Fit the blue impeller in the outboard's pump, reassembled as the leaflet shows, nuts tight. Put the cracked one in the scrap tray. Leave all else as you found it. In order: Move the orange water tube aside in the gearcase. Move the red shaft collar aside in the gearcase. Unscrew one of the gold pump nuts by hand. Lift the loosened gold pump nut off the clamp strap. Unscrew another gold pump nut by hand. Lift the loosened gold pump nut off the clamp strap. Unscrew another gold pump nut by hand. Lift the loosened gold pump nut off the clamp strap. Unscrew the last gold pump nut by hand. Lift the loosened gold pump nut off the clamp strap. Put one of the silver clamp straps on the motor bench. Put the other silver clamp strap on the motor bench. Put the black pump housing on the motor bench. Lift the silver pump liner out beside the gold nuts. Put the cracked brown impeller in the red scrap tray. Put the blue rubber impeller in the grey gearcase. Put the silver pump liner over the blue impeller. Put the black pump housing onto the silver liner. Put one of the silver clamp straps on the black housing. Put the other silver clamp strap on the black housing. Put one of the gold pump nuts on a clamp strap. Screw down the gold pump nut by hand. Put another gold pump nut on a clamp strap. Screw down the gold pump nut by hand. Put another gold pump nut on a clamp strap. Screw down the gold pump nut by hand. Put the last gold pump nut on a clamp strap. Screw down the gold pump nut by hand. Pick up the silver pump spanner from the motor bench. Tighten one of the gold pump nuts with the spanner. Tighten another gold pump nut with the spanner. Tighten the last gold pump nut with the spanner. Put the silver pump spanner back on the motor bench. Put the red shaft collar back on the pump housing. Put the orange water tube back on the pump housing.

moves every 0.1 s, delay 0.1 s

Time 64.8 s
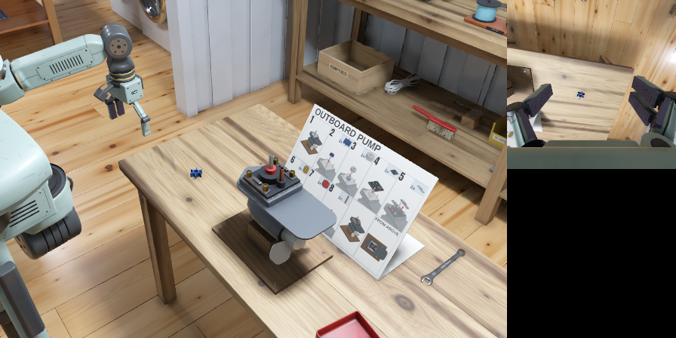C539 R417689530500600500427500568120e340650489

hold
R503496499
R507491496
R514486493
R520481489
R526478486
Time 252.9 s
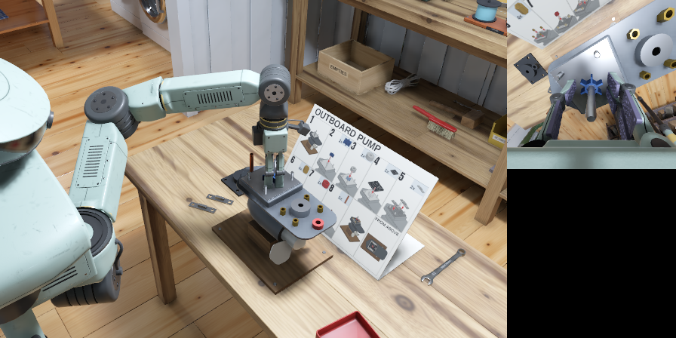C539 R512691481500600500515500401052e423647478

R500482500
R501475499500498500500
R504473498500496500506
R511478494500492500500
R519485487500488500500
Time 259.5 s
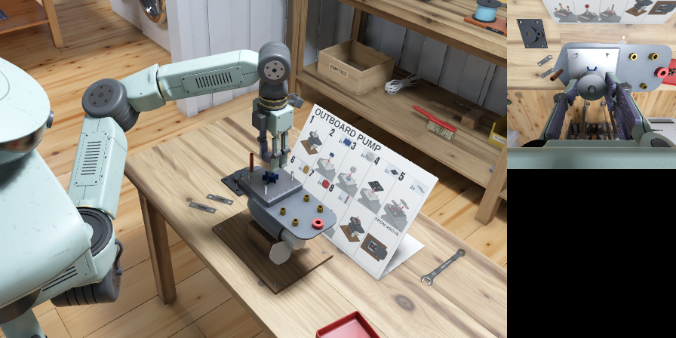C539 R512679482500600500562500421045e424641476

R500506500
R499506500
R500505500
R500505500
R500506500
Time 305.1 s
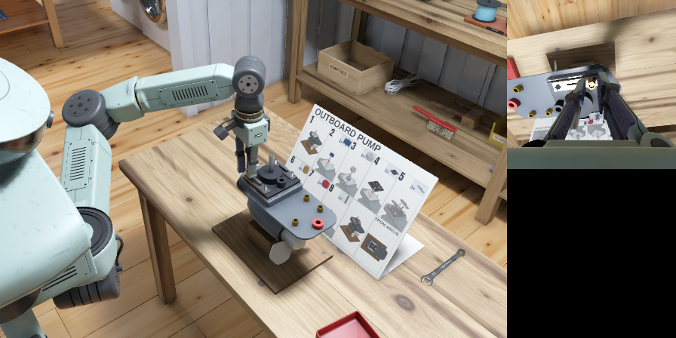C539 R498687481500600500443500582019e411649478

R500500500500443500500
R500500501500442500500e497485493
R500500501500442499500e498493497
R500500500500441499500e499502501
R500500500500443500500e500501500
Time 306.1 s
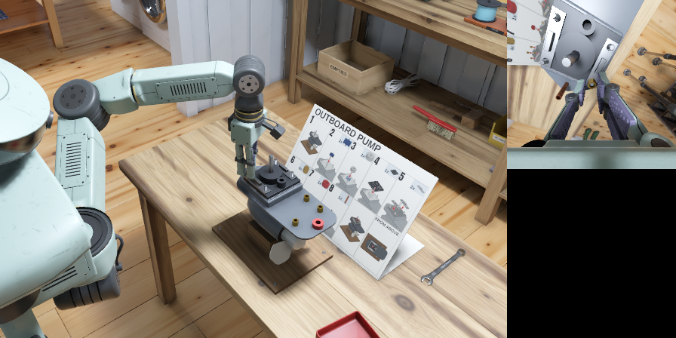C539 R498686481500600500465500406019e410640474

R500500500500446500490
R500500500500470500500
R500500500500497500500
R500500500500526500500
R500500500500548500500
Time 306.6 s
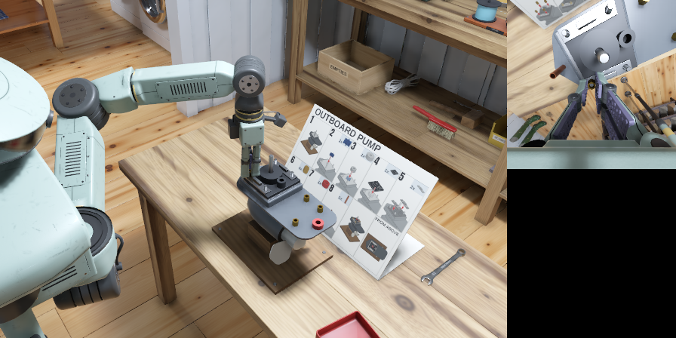C539 R498687481500600500516500401012e410640474

R500500500500557500495
R500500500500558500500
R500500500500558500504
R500500500500559500500e501505502
R500500500499559500500e500500500
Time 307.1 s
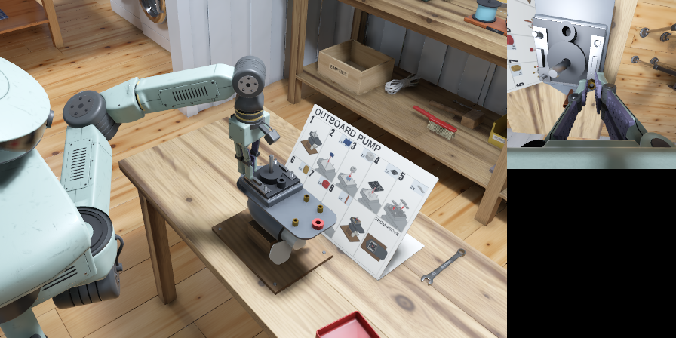C539 R499687481500600500422500437012e412650478

R500500500500558500500e500498499
R500500500500558500500e501503501
R500500500500557500500e500498499
R500500500500557500500e500500500
R500500500500557500500e499497499
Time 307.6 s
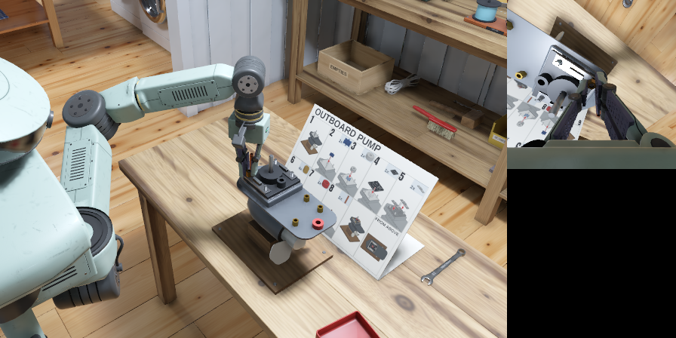C539 R499687481500600500409500541012e412649478

R500500500500557500500e500500500
R500500500500555500510
R500500501500531500507
R500500501500503500500
R500500500500474500500
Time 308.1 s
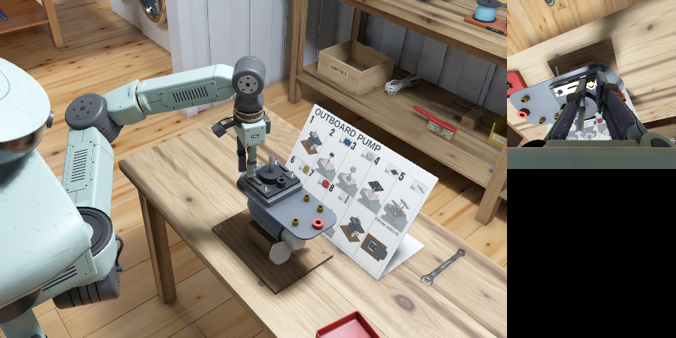C539 R498687481500600500467500594018e412652479

R500500499500452500500
R500500500500443500500e495479492
R500500501500442500500
R500500500500441500500
R500500500500442500500e499492496
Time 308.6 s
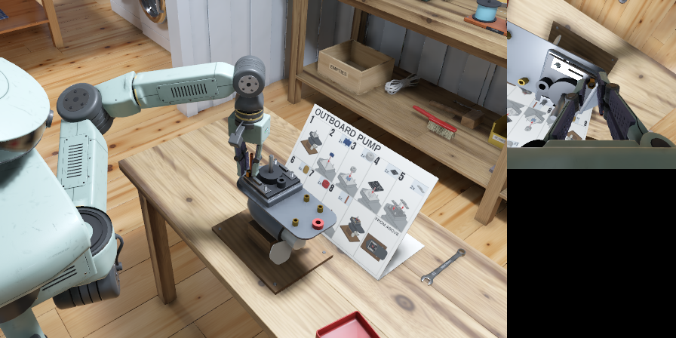C539 R499687481500600500409500541019e410644476

R500499500500442500500
R500500500500443500500e499499499
R500500500500442500500e500500500
R500500500500443500500e500504502
R500500501500442500500e499498499
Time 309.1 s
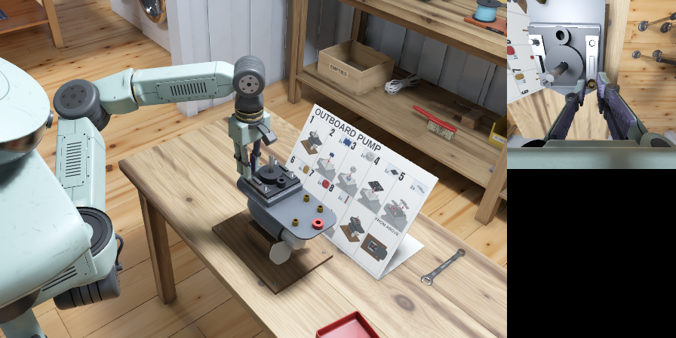C539 R499687481500600500422500438019e410641474

R500500500500442500500e500500500
R500499500500443500500e500502501
R500500500500446500500e500503501
R500500500500465500500
R500500500
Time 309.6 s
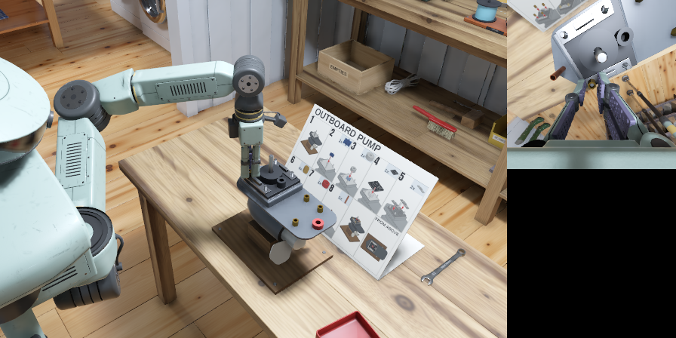C539 R498687481500600500523500403019e410641474

hold
R500500500500500500500
hold
R500500500500501500490
R500500500500503500500
R500500500500509500500
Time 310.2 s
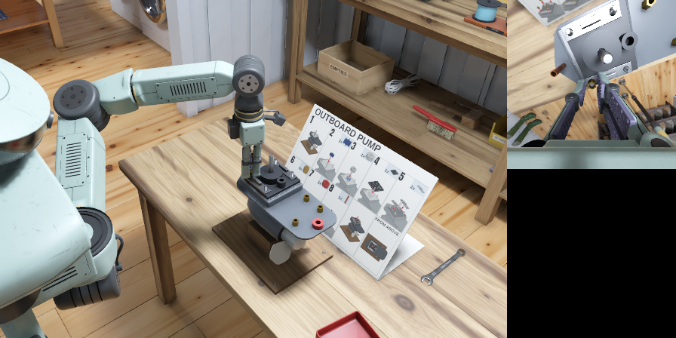C539 R498686481500600500526500404018e410641474

R500500500500528500500
R500500500500548500500
R500500500500556500500
R500501500500557500495
R500501500500558500500e501507503
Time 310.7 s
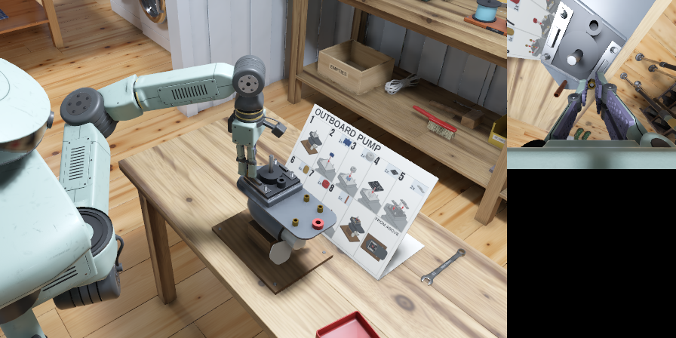C539 R499686481500600500465500406012e411647477

R500501500500558500500e500502501
R500501500500557500500e499497499
R500501500500558500504e500501500
R500501500500557500500e500500500
R500501500500558500500e500500500
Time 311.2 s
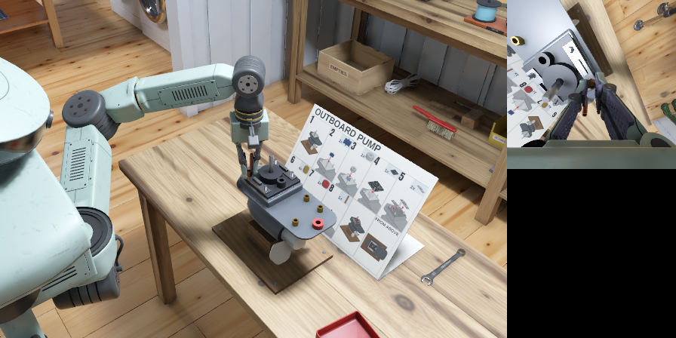C539 R499686481500600500401500487012e412649478

R500501500500558500500e499498499
R500501500500559500500e500501500
R500501501500559500500
R500501501500553500510
R500501501500530500507
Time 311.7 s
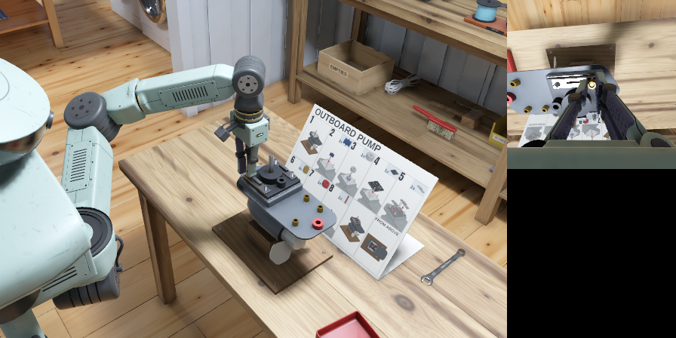C539 R498687481500600500452500588012e412651478

R500500500500503500500
R500500499500474500500
R500500500500453500500
R500500500500444500500e495480493
R500500500500442500500
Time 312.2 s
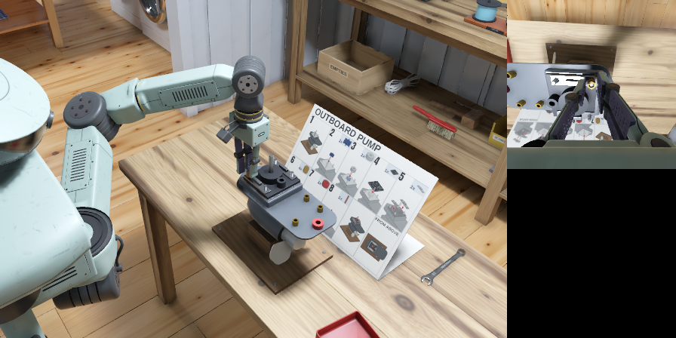C539 R499687481500600500427500568019e412651478

R500500500500443500500
R501500500500442500500
R500500501500441500500e498491495
R500499501500442500500e498495497
R500500500500442500500e499500500
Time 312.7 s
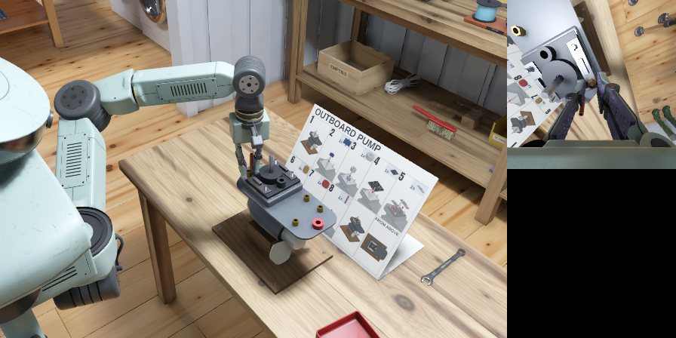C539 R499687481500600500403500477019e410641474

R500500500500441500500e500500500
R500500500500442500500e501502501
R500500500500442500500e499498499
R500500500500441500500e499498499
R499500500500447500489e500500500
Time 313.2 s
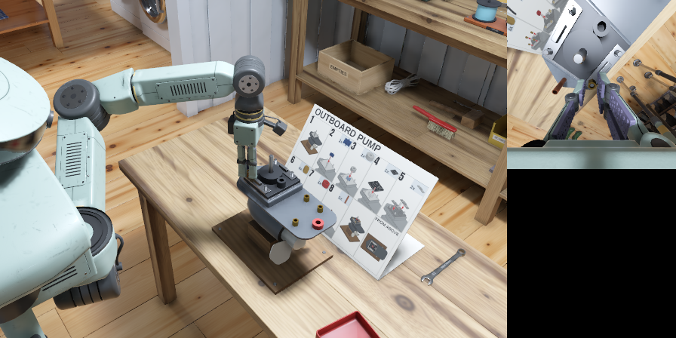C539 R499687481500600500487500401019e410641474

R500500500500469500500
R500500500500497500500
R500500500500526500500
R500500500500548500500
R500500500500557500500
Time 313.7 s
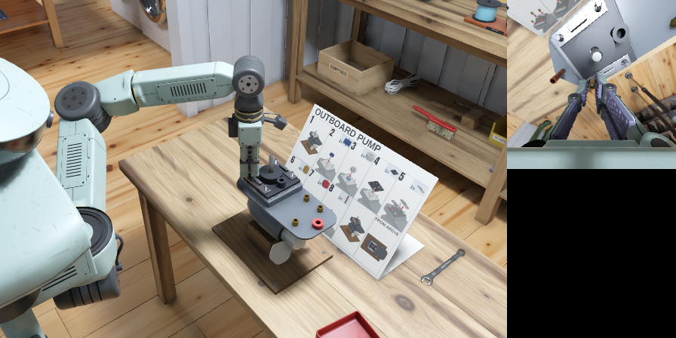C539 R498687482500600500508500400012e410642475

R500500500500557500495
R500500500500557500504e502507503
R500500500500559500500
R500500500500557500500e500500500
R500500500500557500500e499498499
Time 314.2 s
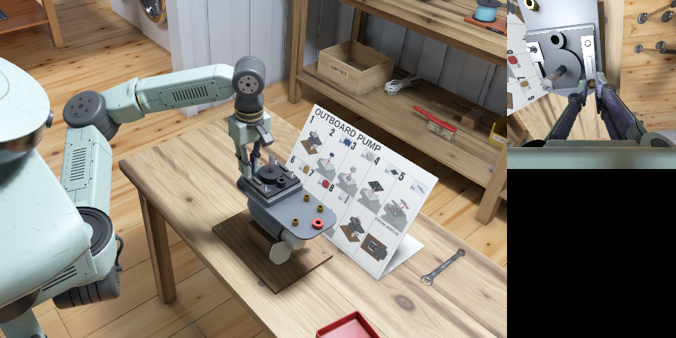C539 R499687481500600500410500457012e412650478

R500500500500558500500e499497499
R500500500500558500500e500501500
R499500500500558500500e500501500
R499500500500559500500e500500500
R499500501500559500500
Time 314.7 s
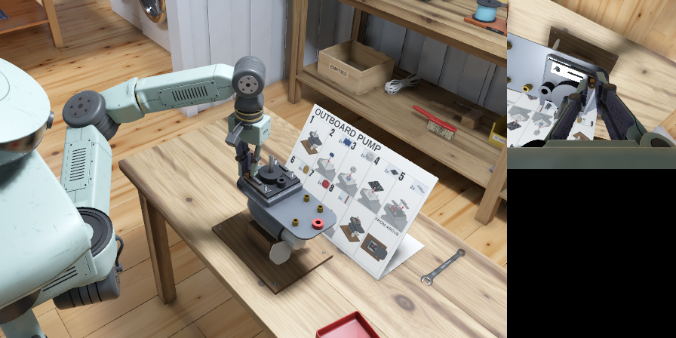C539 R499687481500600500420500560012e412650478

R500500501500553500500
R500500501500534500500
hold
R500500501501502500500
hold
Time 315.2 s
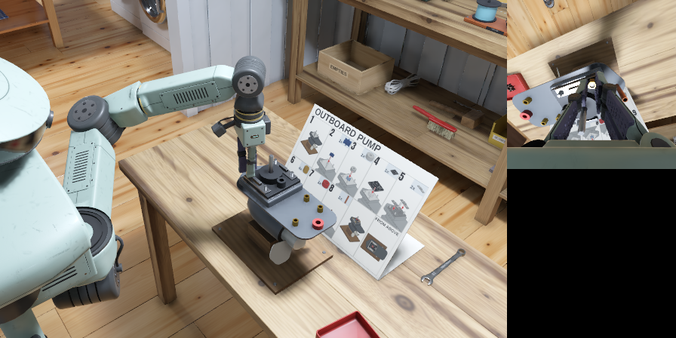C539 R499687481500600499470501595012e413654479

hold
R500500500500500500500
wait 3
R500500501500496500510e498495498
R500500501500490500507e495485495
R500500501500471500500e493476491
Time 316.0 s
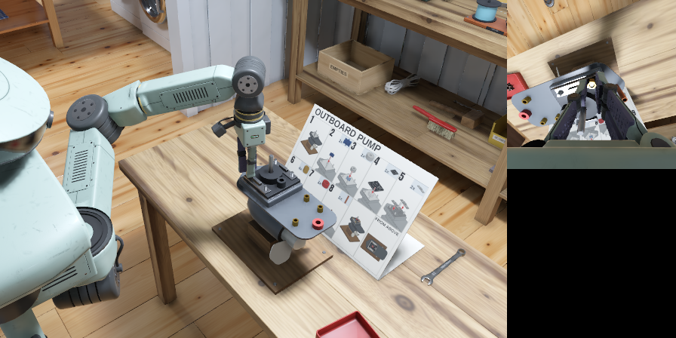C539 R499687481500600500469500595014e413653479

R500500500500452500500
R500500500500443500500e497486494
R501500500500441500500
R500500500500442500500
R500500501500443500500e498488494
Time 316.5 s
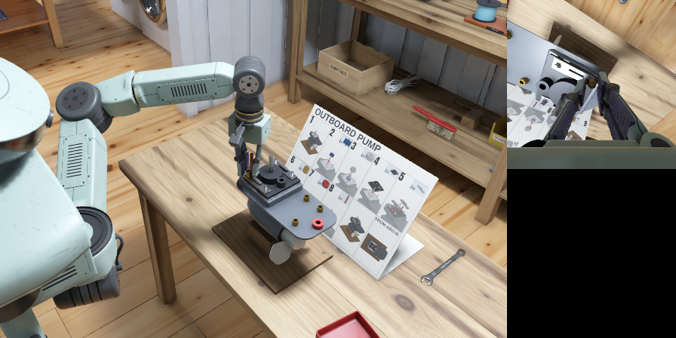C539 R499687481500600500405500531019e410643475

R500500501500442500500e500501500
R500500500500441500500e500504502
R500500500500441500500e500502501
R500500500500443500500e500498499
R500500500500442500500e500500500
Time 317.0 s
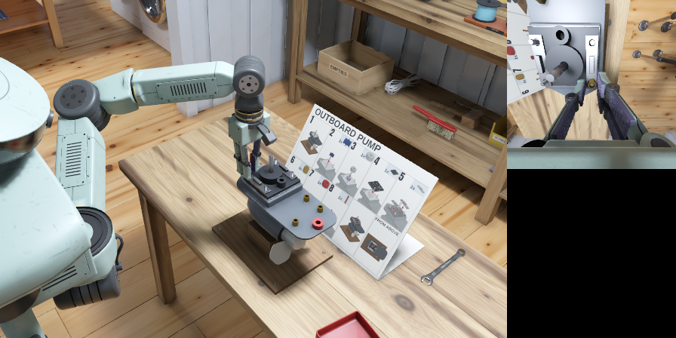C539 R499687481500600500429500430019e410641474

R500499500500441500500e500502501
R500500500500443500500e500500500
R500500500500447500489e500504502
R499500500500469500500e501508504
R500500500500497500500
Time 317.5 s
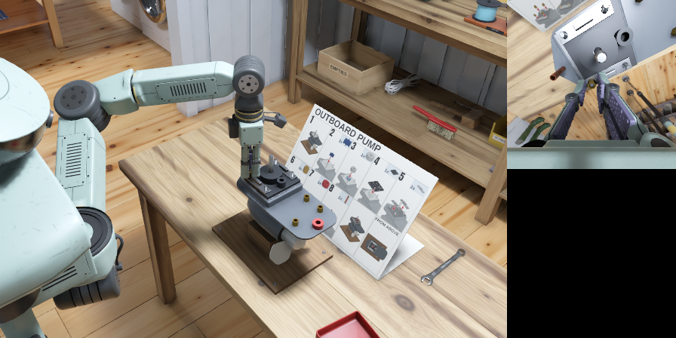C539 R499686481500600500517500401019e410641474

R500500500500526500500
R500500500500548500500
R500500500500557500495
R500500500500558500504e503510504
R500500500500559500500e501503501
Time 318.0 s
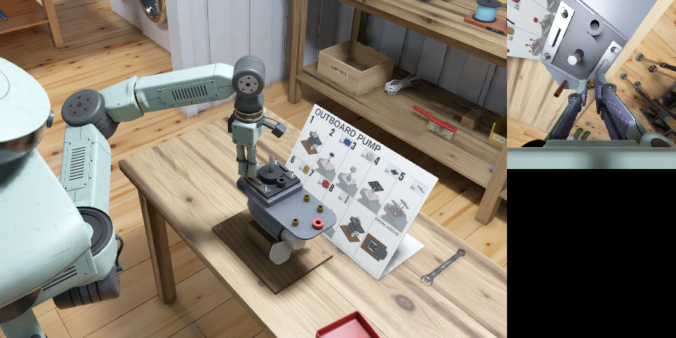C539 R499687481500600500466500406012e411649478

R500500500500557500500e500498499
R500500500500557500500e500499500
R500500500500557500500e501502501
R500500500500558500500e500500500
R500500500500557500500e500500500
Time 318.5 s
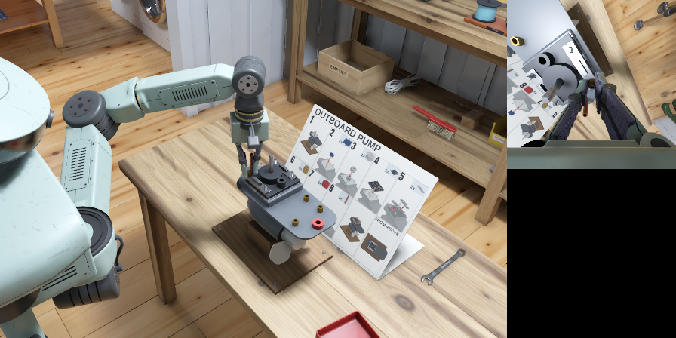C539 R499687481500600500400500498012e412650478

R499500500500558500500e499498499
R500500500500557500500
R500500501500559500500e500502501
R500500501500555500510e499499500
R500500501501531500507
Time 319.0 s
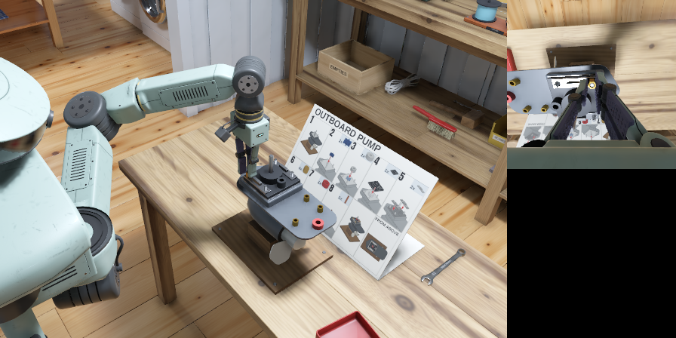C539 R499687481500600499443500582012e412650478

R500500501500502500500
R500500500500474500500
R500500499500453500500
R500500500500444500500e495479491
R500500500500441500500
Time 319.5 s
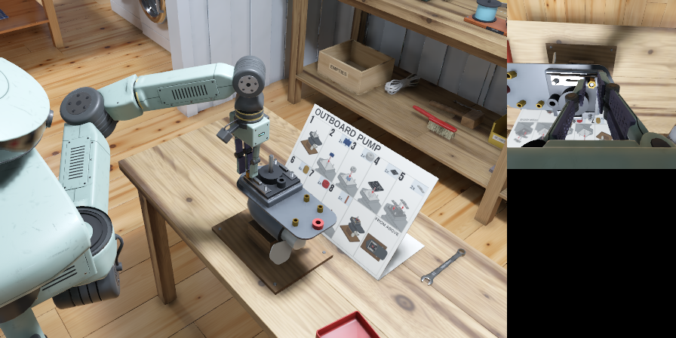C539 R499687481500600500428500569019e411647477

R500500500500441500500e497485493
R500500500500443500500e499495497
R500500501500442500500e500502501
R500500501500443500500e499500500
R500500500500442500500e499500500
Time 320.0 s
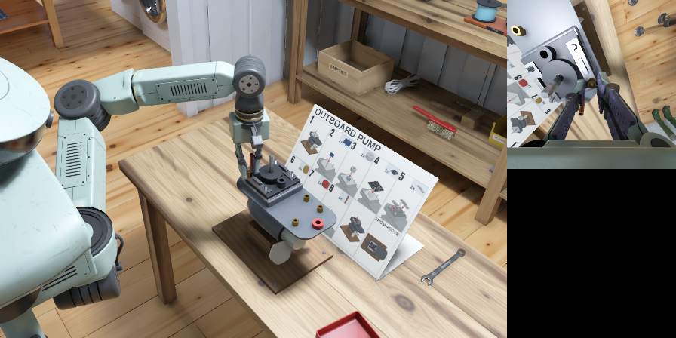C539 R499687481500600500406500466019e410641474

R500500500500442500500e499498499
R500500500500442500500e500502501
R499500500500442500500e500502501
R500500500500443500500e500502501
R500499500500447500500
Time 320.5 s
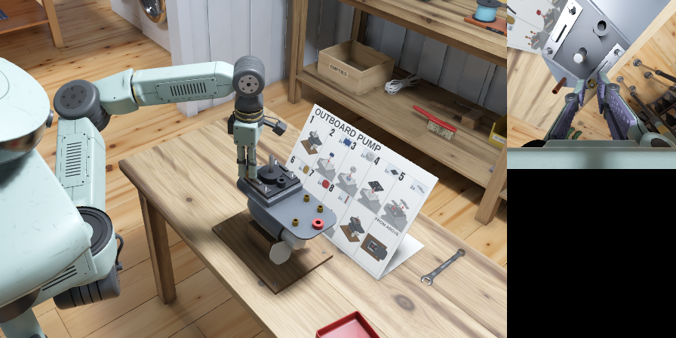C539 R498687481500600500477500403019e410641474

R500500500500466500500
R500500500500488500500
hold
R500500500
R500500500500501500481
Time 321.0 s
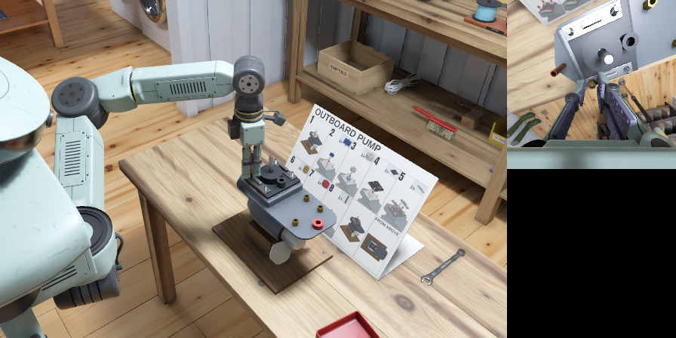C539 R499687482500600500528500404019e409639473

R500500500500504500500
R500500500500510500500
R500500500500528500500
R500500500500547500500
R500500500500557500500
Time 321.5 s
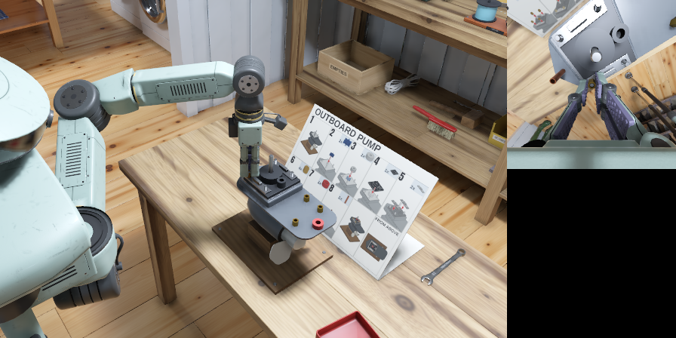C539 R499687481500600500498500400012e410641474

R500500500500558500500
R500500500500557500500
R500500500500557500500e501505502
R500500500500558500500e500500500
R500500500500555500500e499496498
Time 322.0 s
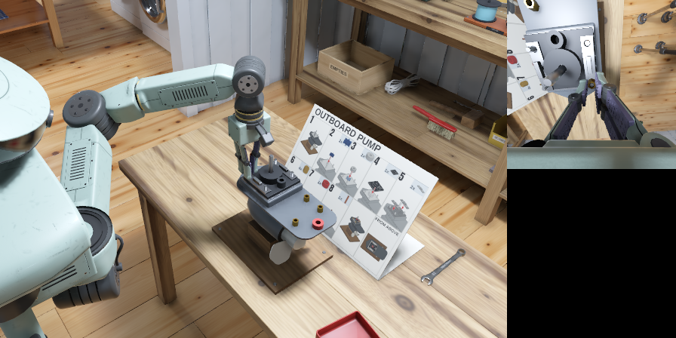C539 R499687481500600500411500455012e412650478

R500500500500543500500
R500500501500478500500e501502501
R500500501500463500500
hold
hold
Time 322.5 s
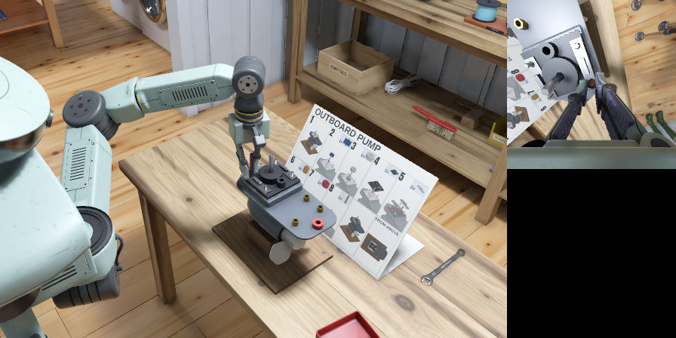C539 R499687481500600500405500467012e412650478

hold
R500500500500500500510
R500500500500500500508
hold
hold
hold
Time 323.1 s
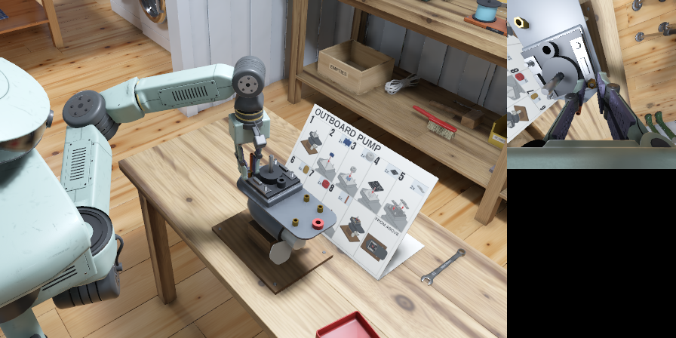C539 R499687481500600500406500467020e412650478

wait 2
R500492500500499500500
R501484498500497500500
R503483491500491500500
R507488483500483500500
R515493474500474500500
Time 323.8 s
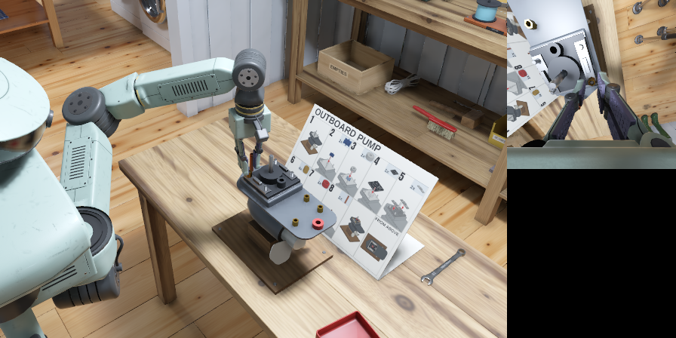C539 R499682480500600500408500461020e413646477

R523498468500466500500
R534503469500461500500e531484495
R543507476499458500500e542495499
R547512490499457500500e545499498
R547515502500457500500e545509500
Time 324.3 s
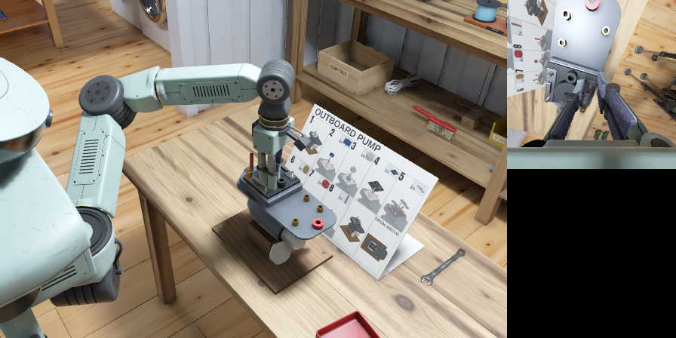C539 R514681465500600500450500413020e427638475

R540516509501463499500e537513501
R529516512500472499500
R517513510500480499500
R507509506501488499500
R503505504501494499500
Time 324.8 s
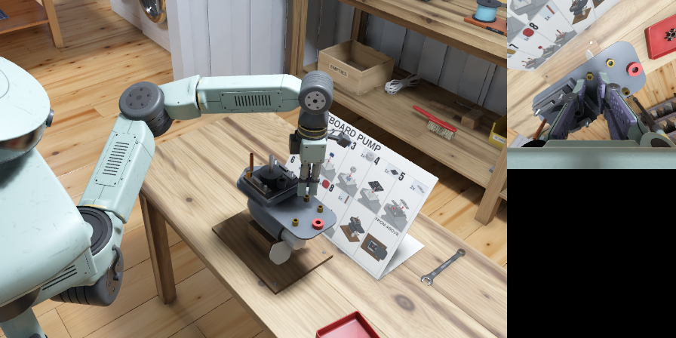C539 R533689468499600499509499400020e444642474

hold
R500501500
hold
hold
hold
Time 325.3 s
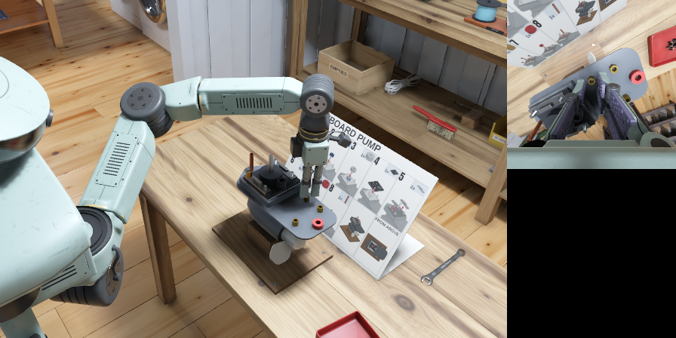C539 R534690469500600500514500401020e444642474

R500500500500493500500
R499501500500485500500
R499502500500479500500
R499503500500478500500e500502501
R500504500500482500500e501508503
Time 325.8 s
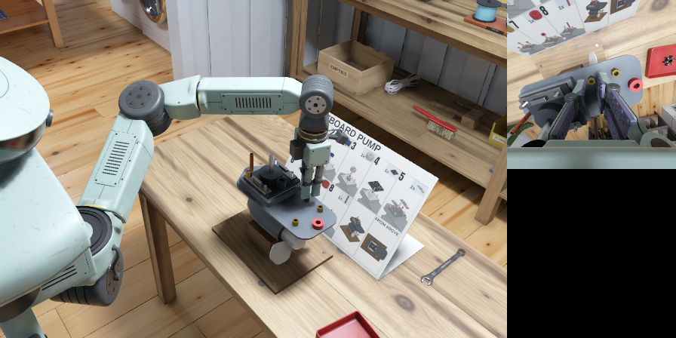C539 R533691469500600500533500406020e444641474

R500507500500489500500e501511504
R500510500500495500500
R500511500500499500480
R500508500
hold
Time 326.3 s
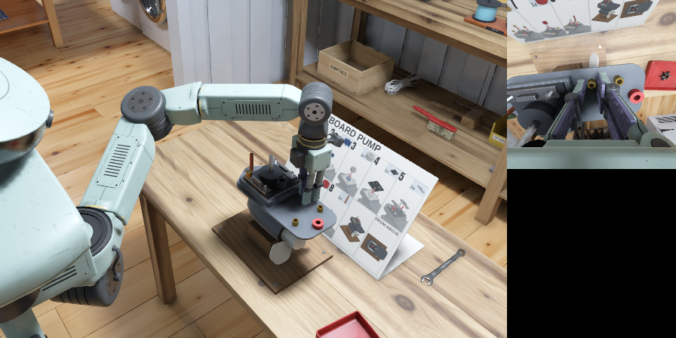C539 R533696469500600500550500413017e444645475

hold
hold
hold
hold
hold
R499490500500497500500
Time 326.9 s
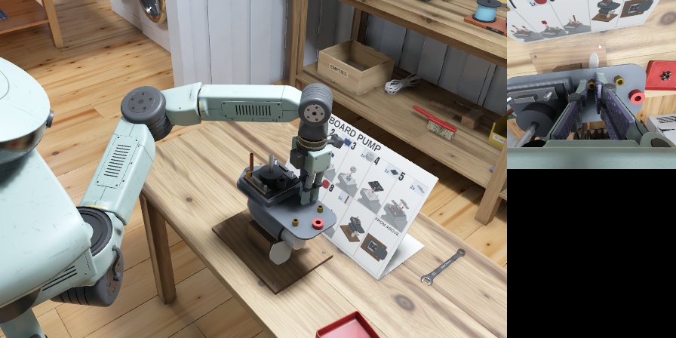C539 R533696469500600500550500413011e444646476

R497479500500494500500
R490469500500488500500
R481467500500483500500
R467470500500478500500e471488500
R457479500499476501500e462498504
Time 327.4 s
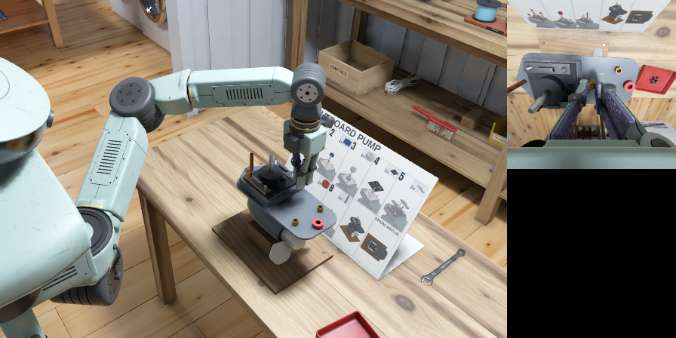C539 R527682469501600501567500426011e440639473

R457492501499479501500e461500503
R463502501499482501500
R476509500499488501500
R489512500499493501500
R496509500
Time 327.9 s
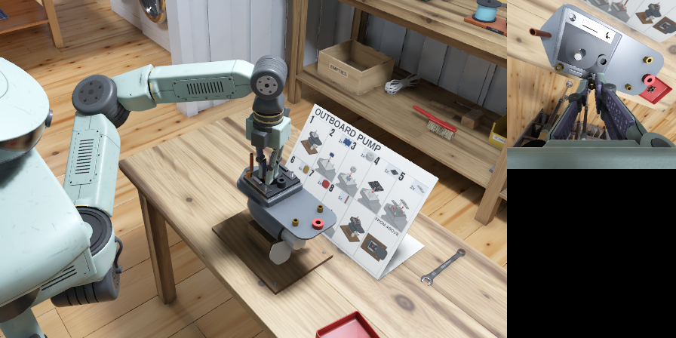C539 R509680469501600500587499450011e421638474

R499503500500499500500
hold
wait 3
R500501500
R500503500
R500505500
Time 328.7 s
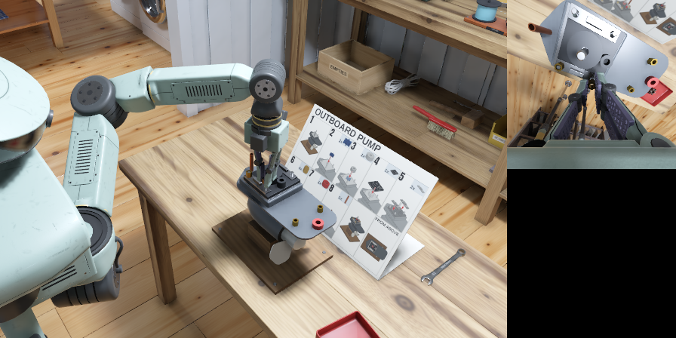C539 R508682469500600500588500453011e419638474

R500506500
R500506500
R500505501
R500505501
R500505500
